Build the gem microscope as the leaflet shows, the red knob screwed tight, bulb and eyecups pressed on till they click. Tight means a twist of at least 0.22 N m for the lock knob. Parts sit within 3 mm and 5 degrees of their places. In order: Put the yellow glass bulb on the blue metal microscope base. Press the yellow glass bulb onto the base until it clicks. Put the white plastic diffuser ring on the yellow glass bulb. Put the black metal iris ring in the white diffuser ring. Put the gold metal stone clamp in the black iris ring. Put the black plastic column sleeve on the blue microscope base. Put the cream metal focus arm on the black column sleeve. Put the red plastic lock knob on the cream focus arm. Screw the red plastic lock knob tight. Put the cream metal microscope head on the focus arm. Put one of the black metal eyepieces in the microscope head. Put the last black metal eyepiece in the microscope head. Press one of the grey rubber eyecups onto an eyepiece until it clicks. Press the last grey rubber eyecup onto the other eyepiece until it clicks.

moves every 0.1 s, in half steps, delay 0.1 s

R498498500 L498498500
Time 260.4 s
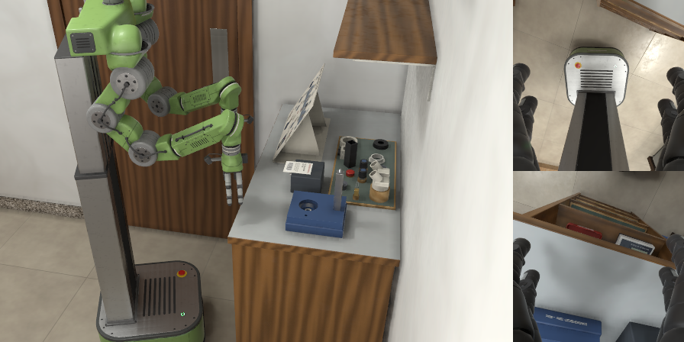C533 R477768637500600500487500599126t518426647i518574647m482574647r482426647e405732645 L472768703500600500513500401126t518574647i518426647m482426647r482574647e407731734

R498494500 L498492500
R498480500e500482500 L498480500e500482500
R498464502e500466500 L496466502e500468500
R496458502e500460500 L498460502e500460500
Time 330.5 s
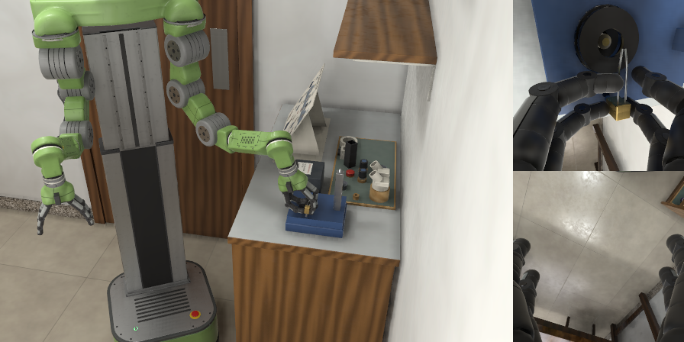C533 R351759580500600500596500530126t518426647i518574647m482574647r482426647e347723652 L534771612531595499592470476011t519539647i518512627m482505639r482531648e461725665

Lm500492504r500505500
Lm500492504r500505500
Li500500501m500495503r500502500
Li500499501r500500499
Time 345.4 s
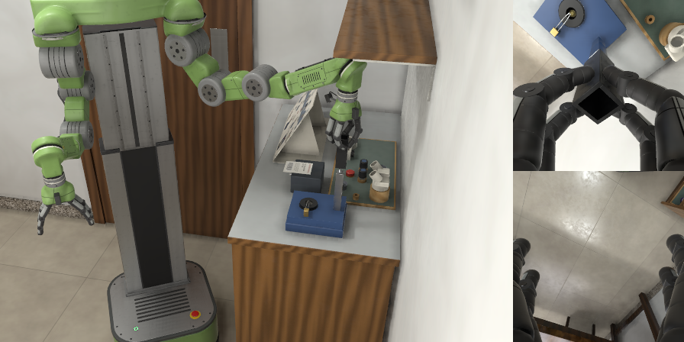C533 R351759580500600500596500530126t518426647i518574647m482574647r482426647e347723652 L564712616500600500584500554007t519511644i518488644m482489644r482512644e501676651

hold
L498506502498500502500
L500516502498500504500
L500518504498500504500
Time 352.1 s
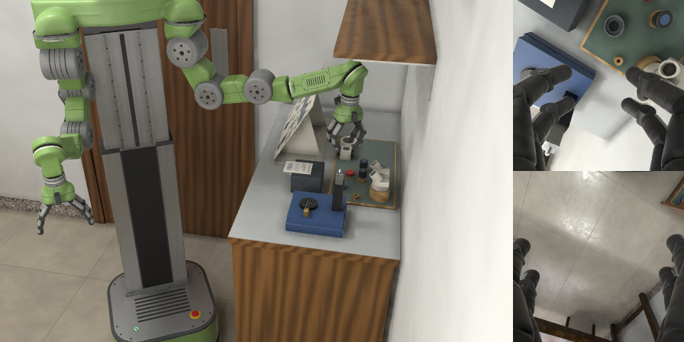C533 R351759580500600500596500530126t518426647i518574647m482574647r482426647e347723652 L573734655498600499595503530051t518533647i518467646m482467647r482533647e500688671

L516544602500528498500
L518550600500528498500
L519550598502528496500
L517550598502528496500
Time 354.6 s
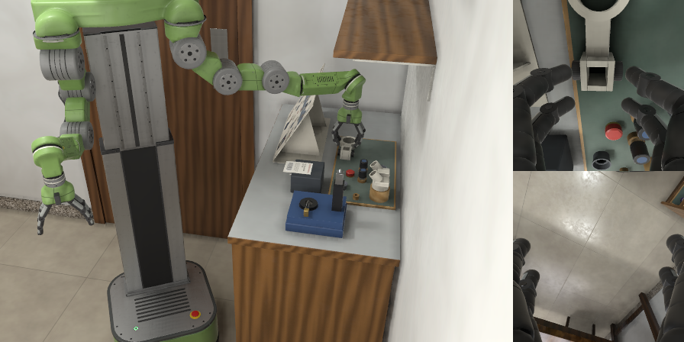C533 R351759580500600500596500530126t518426647i518574647m482574647r482426647e347723652 L586770718500600500596500474051t518533647i518467646m482467647r482533647e512693701

L496536502
L496528500
L498516500
L498506500
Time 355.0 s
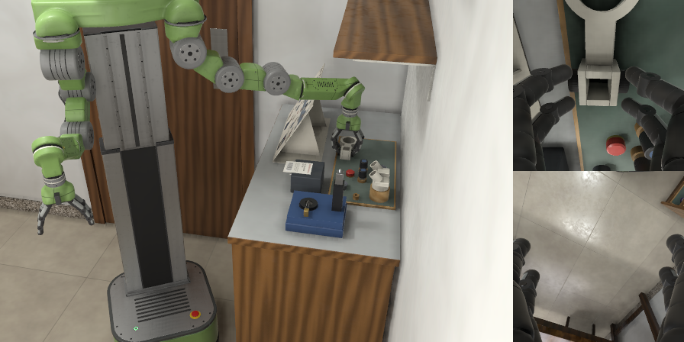C533 R351759580500600500596500530126t518426647i518574647m482574647r482426647e347723652 L586777719500600500597500474051t518533647i518467646m482467647r482533647e513695702

hold
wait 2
Lt500497500i500502500m500503500r500497500
Lt500492500i500508500m500505500r500492500
Lt500493500i500510500m500505500r500495500
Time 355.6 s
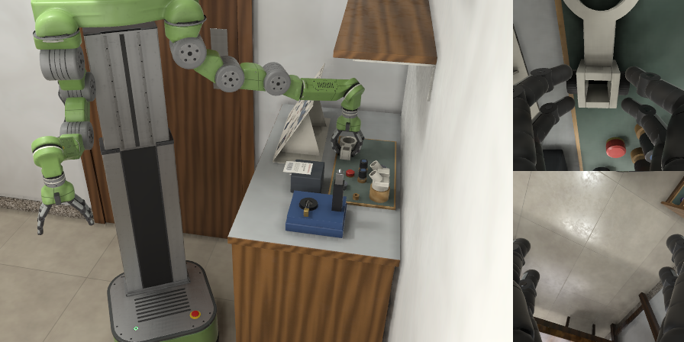C533 R351759580500600500596500530126t518426647i518574647m482574647r482426647e347723652 L586778718500600500597500474050t518533647i518467646m482467647r482533647e513695702

Li500505500m500505500r500495500
Lt500496500i500499500m500505500r500495500
Lt501500500i500499500m500505500
Lt500488497i500519495m500517495r500483495
Lt500476490i500536485m500534485r500467485
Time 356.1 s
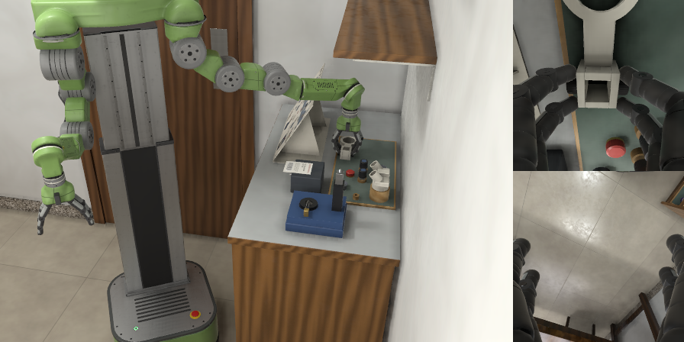C533 R351759580500600500596500530126t518426647i518574647m482574647r482426647e347723652 L586778718500600500597500474039t519527647i518471647m482472647r482526647e513695702

Lt500469485i500544477m500544476r500458477
Lt500472487i500540480m500540480r500461480
Lt500474489i500538483m500538483r500464483
Li500537483m500537483
Lt500475490m500536484r500465484
Li500536484
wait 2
L496494502t500476490i500535484m500535484r500466484
hold
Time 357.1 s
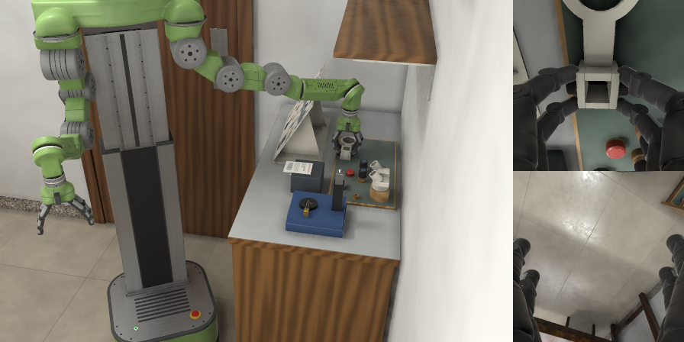C533 R351759580500600500596500530126t518426647i518574647m482574647r482426647e347723652 L586778718500600500597500474034t519524646i518474646m482474646r482524646e513695701

Li500535485r500467485
hold
Li500535484r500466484
L496488500
L494474497500498500500
L493454485500490500500
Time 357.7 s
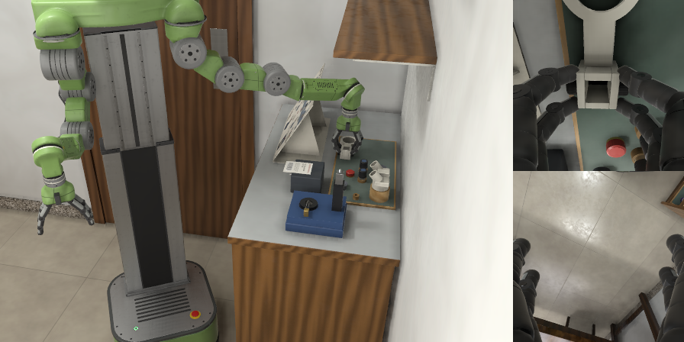C533 R351759580500600500596500530126t518426647i518574647m482574647r482426647e347723652 L586777719500600500597500474034t519524646i518474646m482474646r482524646e513695701

L491430465502480500500
L486418440502472500500
L480418418500462500500
L477424405500456500500
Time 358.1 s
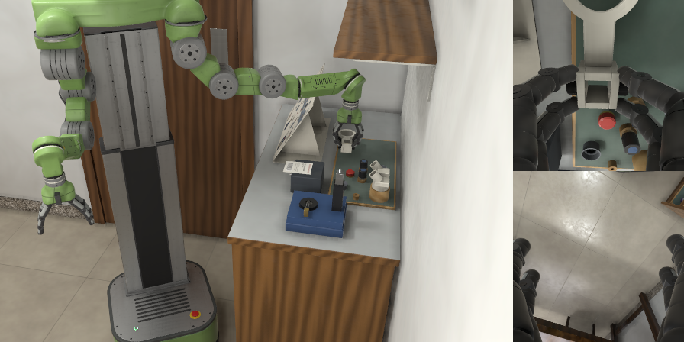C533 R351759580500600500596500530126t518426647i518574647m482574647r482426647e347723652 L585764711500600500599500488034t519524646i518474646m482474646r482524646e508696697

L477430401500450502500
L478436399500446502500
L476440397500444502500
L474442395500442502500
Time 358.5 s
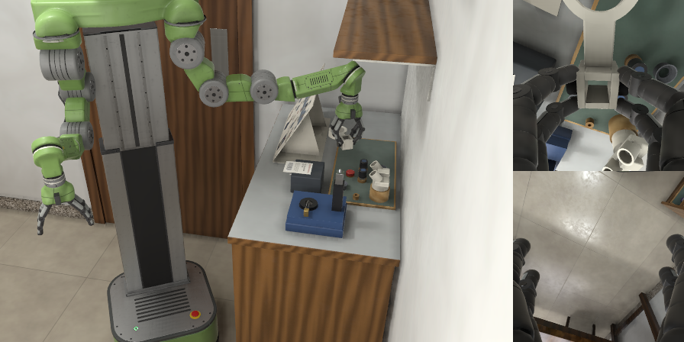C533 R351759580500600500596500530126t518426647i518574647m482574647r482426647e347723652 L580749690501600500597499525034t519524646i518474646m482474646r482524646e503696687

L474444393500440502500
L472448393500440502500
L472450391500442502500
L472452391500444502500e499474450
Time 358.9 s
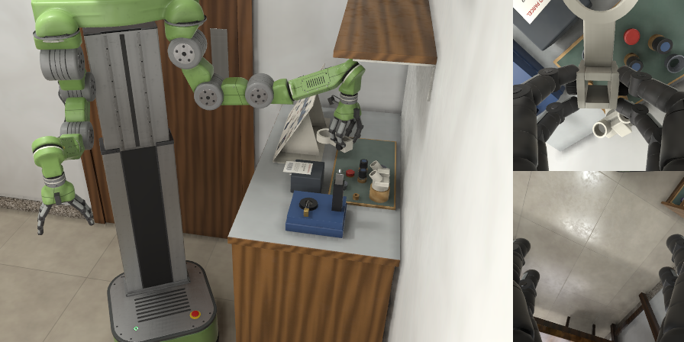C533 R351759580500600500596500530126t518426647i518574647m482574647r482426647e347723652 L575738667501600500576499564034t519524646i518474646m482474646r482524646e500695677

L475454389500446500500e499464448
Re500500500 L474458393500450500500e497458449
Re500504500 L472462393500456502500e497458449
Re500504498 L475468403500464502500e501466452
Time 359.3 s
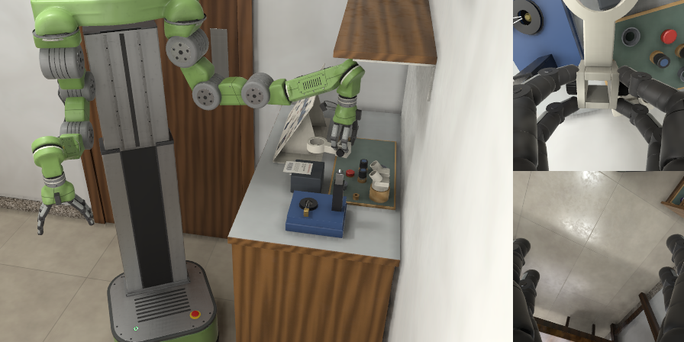C533 R351759580500600500595500530126t518426647i518574647m482574647r482426647e347723652 L569729642501600501544499590034t519524646i518474646m482474646r482524646e499689665

L480476420498472500500e504482458
L486482440498482500500e503488468
L489488465498490500500e502488480
L492492483
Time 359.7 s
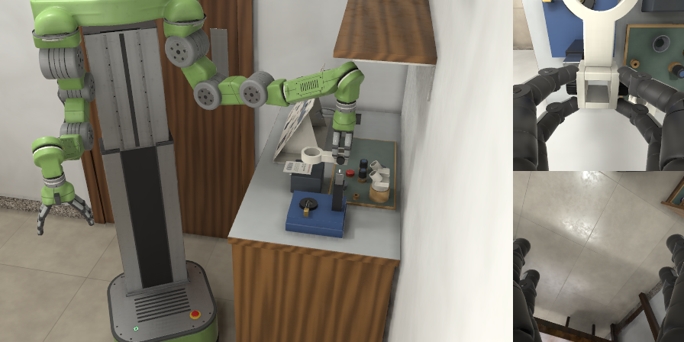C533 R351759580500600500595500530126t518426647i518574647m482574647r482426647e347724652 L566724624501600501524499597034t519524646i518474646m482474646r482524646e499684656

L494494495
L496494502500500502500
hold
hold
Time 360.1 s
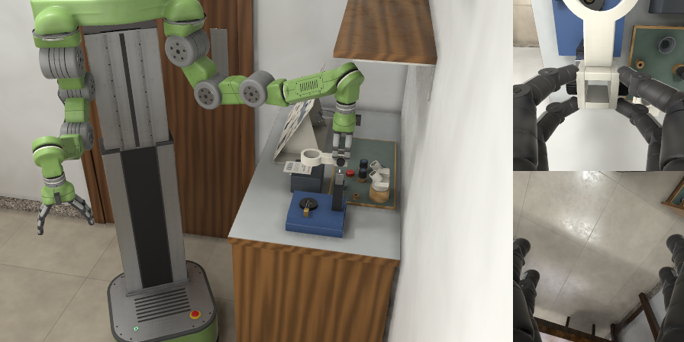C533 R351759580500600500596500530126t518426647i518574647m482574647r482426647e347724652 L565724622500600500522500598034t519524646i518474646m482474646r482524646e498683655

L495496491500500502500
L494500481500500504500
L494508479500502504500
L496514482498502504500
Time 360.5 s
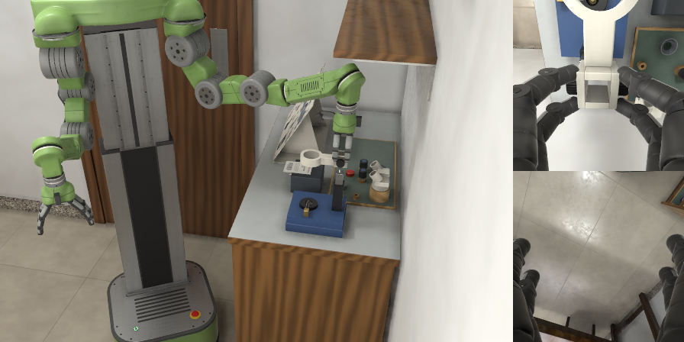C533 R351759580500600500596500530126t518426647i518574647m482574647r482426647e347724652 L565724619499600500521500598034t519524646i518474646m482474646r482524646e499682654

L495514489
L496510500
L496504504
hold
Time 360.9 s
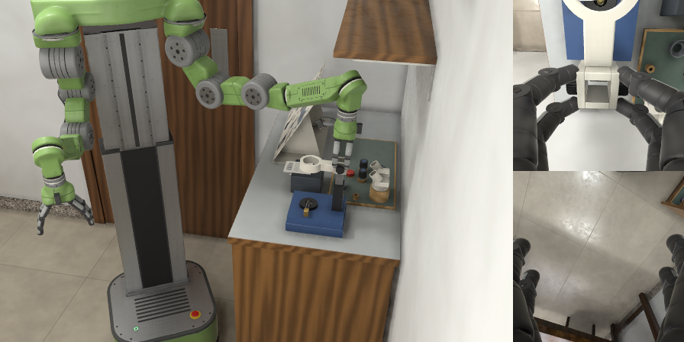C533 R351759580500600500596500530126t518426647i518574647m482574647r482426647e347724652 L564728616497600499522501597034t519524646i518474646m482474646r482524646e500684653

hold
hold
hold
hold
L496498502502498500500
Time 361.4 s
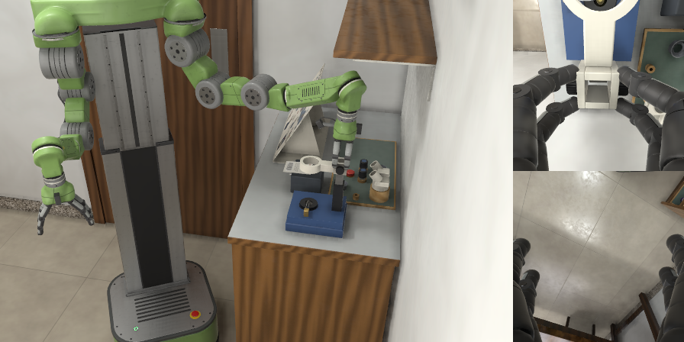C533 R351759580500600500596500530126t518426647i518574647m482574647r482426647e347724652 L564728617497600499522501597034t519524646i518474646m482474646r482524646e500685653

L496502504
L496504504
L496506502
L496506502
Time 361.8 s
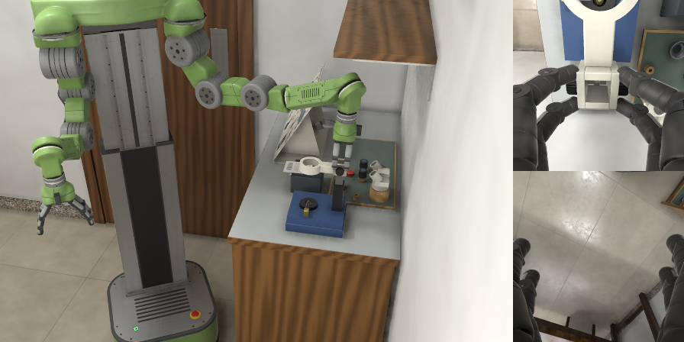C533 R351759580500600500596500530126t518426647i518574647m482574647r482426647e347724652 L564730617498600500521501598034t519524646i518474646m482474646r482524646e500686653

hold
L498496502
hold
hold
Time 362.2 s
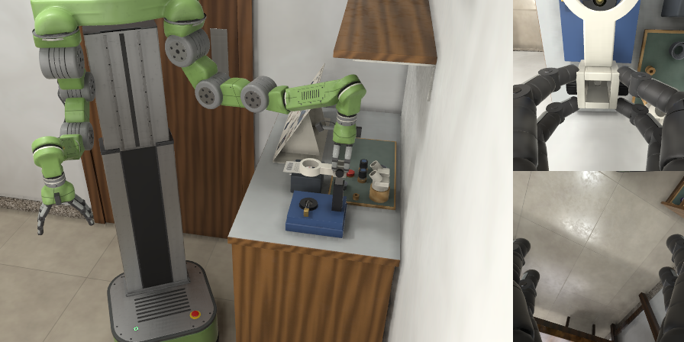C533 R351759580500600500596500530126t518426647i518574647m482574647r482426647e347724652 L564731617497600500521500598034t519524646i518474646m482474646r482524646e500687653

L498502502i501536484m501536484r501466485
L498510502
L498518502
L496522502
L498522502500498500500
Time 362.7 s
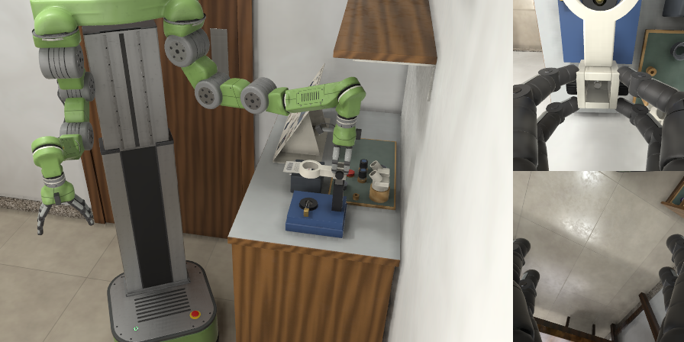C533 R351759580500600500596500530126t518426647i518574647m482574647r482426647e347724652 L564734617497600500522500598034t519524646i518474646m482474646r482524646e500688653

L498518502
L498512504
L498504502
L498500502
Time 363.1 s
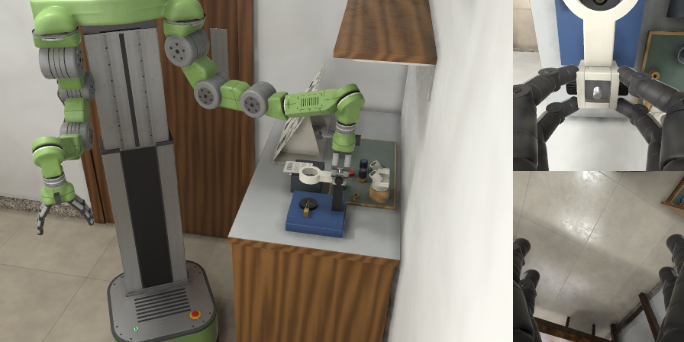C533 R351759580500600500596500530126t518426647i518574647m482574647r482426647e347724652 L564738617498600500521500598034t519524646i518474646m482474646r482524646e499692653

Li501536484m501535484r501467485
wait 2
L498498502t500487496i501519494m501519494r501482494
Lt500499500i500501500m500501500r500499500
Lt500501500i500499500m500499500r500501500
Lt500501500i500499500m500499500r500501500
Lt500502500i500499500m500499500r500501500
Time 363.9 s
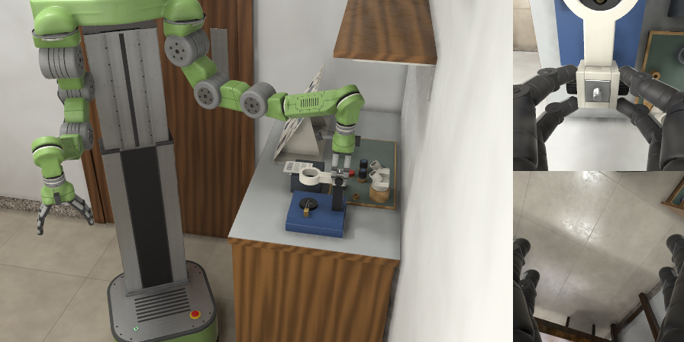C533 R351759580500600500596500530126t518426647i518574647m482574647r482426647e347724652 L564739617498600500521500598038t519526647i518472647m482472646r482526646e499692653

Li500498500m500499500r500502500
Lt500502500m500499500
Lm500499500
L496492502
L496482502
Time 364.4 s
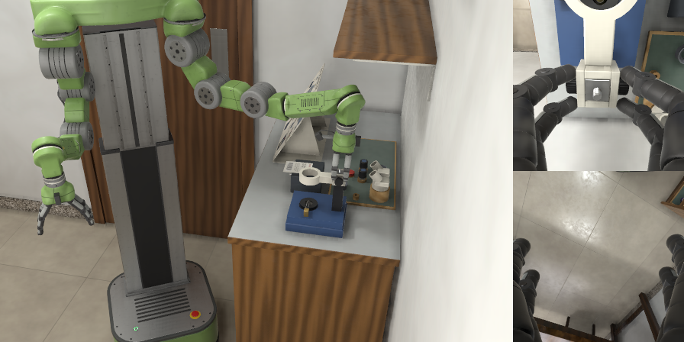C533 R351759580500600500596500530126t518426647i518574647m482574647r482426647e347724652 L564739617497600500521500598042t519529646i518471647m482471647r482528646e499692653

L496472502
L498464502r500501500
L498468502t500501500
hold
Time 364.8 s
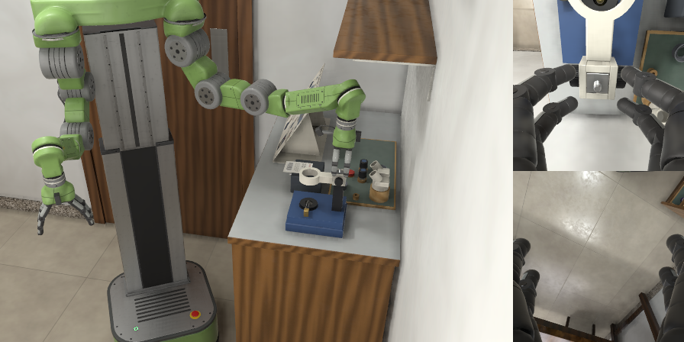C533 R351759580500600500596500530126t518426647i518574647m482574647r482426647e347724652 L564734617498600500521500598043t519529647i518470647m482470647r482529646e500689653

L496494502r500501500
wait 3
L498498502
hold
hold
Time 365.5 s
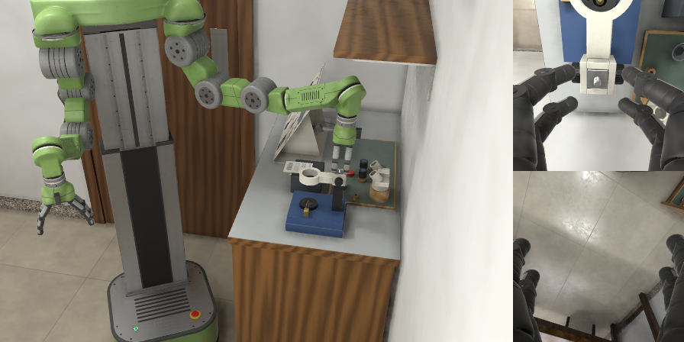C533 R351759580500600500596500530126t518426647i518574647m482574647r482426647e347724652 L564732617497600500521500598044t519530647i518470647m482470647r482530646e500687653

L497492512500508500500i500501500
L498486524498520500500t500496499i500506499m500506499r500494499
L497480536498536500500t500499500i500501500m500501500r500499500
L496480544500552500500t500495499i500507499m500507499r500494499
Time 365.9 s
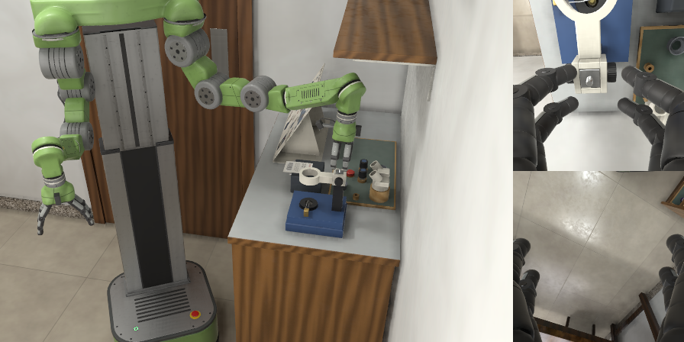C533 R351759580500600500596500530126t518426647i518574647m482574647r482426647e347724652 L564730620497600500531501595040t519528646i518473646m482472646r482528646e499687654

L495484548500564500500t500501501i500498501m500498501r500502501
L493492548498570500500i500498500
L491500547498570500500
L494506546500568498500t500501500
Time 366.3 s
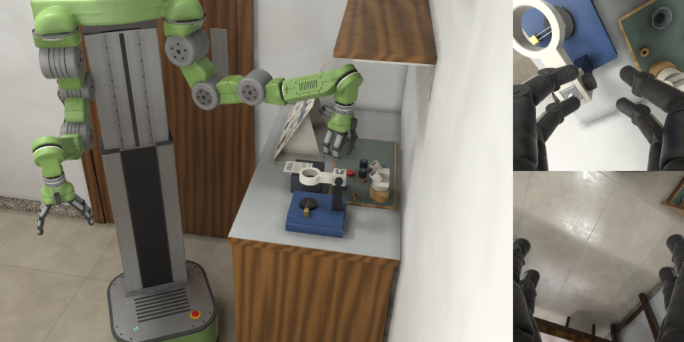C533 R351759580500600500596500530126t518426647i518574647m482574647r482426647e347724652 L564728630498600499572502569040t519528647i518472647m482472647r482528647e497684660

L494512540500558500500
L493514531500546500500
L494512523500532500500
L496510516500518500500
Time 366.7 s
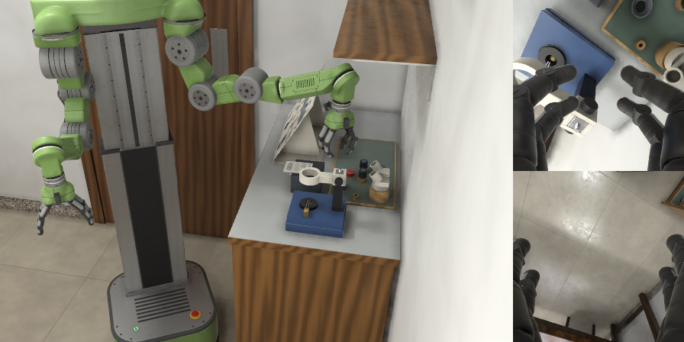C533 R351759580500600500596500530126t518426647i518574647m482574647r482426647e347724652 L563731638498600500595502533041t519529647i518471646m482471647r482528647e493684665

L497504510500508500500
hold
hold
hold
B500504500
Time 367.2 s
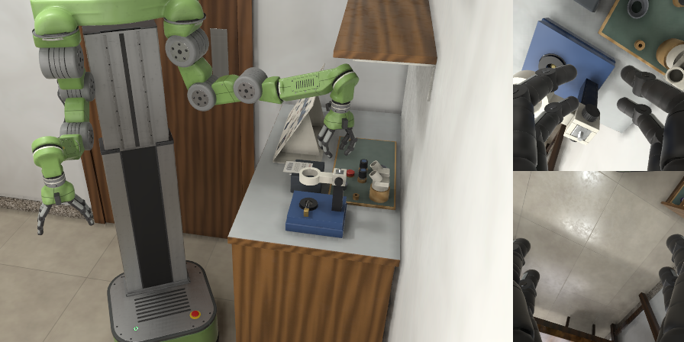C533 R351759580500600500596500530126t518426647i518574647m482574647r482426647e347724652 L563732639498600500596502529041t519529647i518471646m482471647r482528647e493685666

B501514500
L500500502 B502527500
B503537500
B503539500
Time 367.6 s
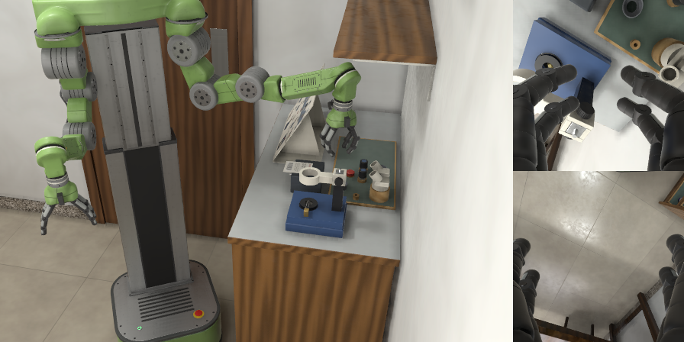C533 R355760581501600500595499530126t518426647i518574647m482574647r482426647e352724653 L567731640499600500596501529041t519529647i518471646m482471647r482528647e499685667

B503533500
B502522500
hold
hold
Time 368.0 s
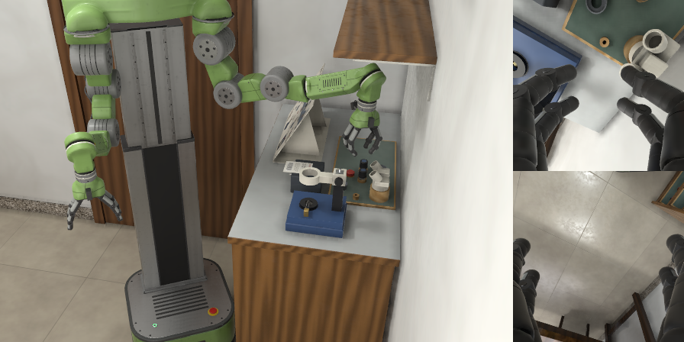C533 R374758585499600500595501530126t518426647i518574647m482574647r482426647e366724656 L586734645497600500596503529041t519529647i518471646m482471647r482529647e513685670

hold
hold
hold
hold
